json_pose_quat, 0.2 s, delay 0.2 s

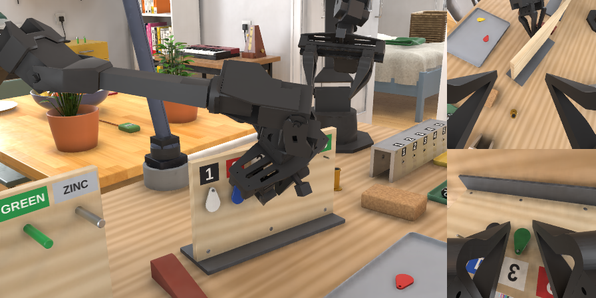R 350 -40 98, -53 29 -79, -10 -95 -28, 30. L 303 157 215, 26 -60 -76, -88 -47 7, 66. Camera 847 -529 402, -74 60 -32, 64 77 -3
{"right": {"position": [0.350, -0.040, 0.098], "rotation": [0.150, -0.947, 0.010, 0.284], "gripper": 0.030}, "left": {"position": [0.303, 0.157, 0.215], "rotation": [0.205, 0.811, -0.472, 0.279], "gripper": 0.066}}

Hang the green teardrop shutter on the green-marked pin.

{"right": {"position": [0.340, -0.039, 0.100], "rotation": [0.153, -0.946, 0.012, 0.284], "gripper": 0.031}, "left": {"rotation": [0.206, 0.811, -0.471, 0.279]}}
